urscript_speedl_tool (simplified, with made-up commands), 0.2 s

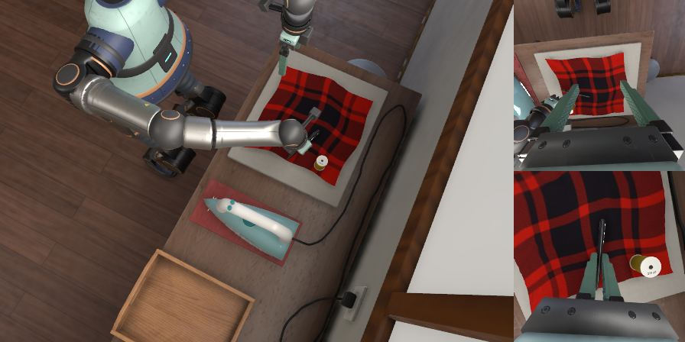R 150 1119 411, 24 95 22, 68 -1 -73, 9. L 99 919 580, 0 100 0, 44 0 90, 80. Camera 2002, 1 96 28, 100 -1 0

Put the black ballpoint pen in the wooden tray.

right: speedl(in_tool([0.006, 0.001, -0.019, 0.00, 0.00, 0.00]), a=5)
right: rq_move(254)
left: speedl(in_tool([0.000, 0.000, 0.000, 0.00, 0.00, 0.00]), a=5)
left: rq_move(0)
